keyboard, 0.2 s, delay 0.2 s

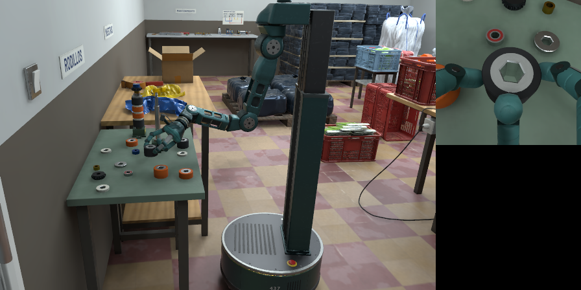R -253 571 1399, -68 61 -41, -25 33 91, 50, tips 0 -36 144, 36 21 154, 19 -11 99. Base. Camera 636, 1 36 93, 100 -2 0

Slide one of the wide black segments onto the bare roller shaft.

> a10 r40 w22 e8 x14
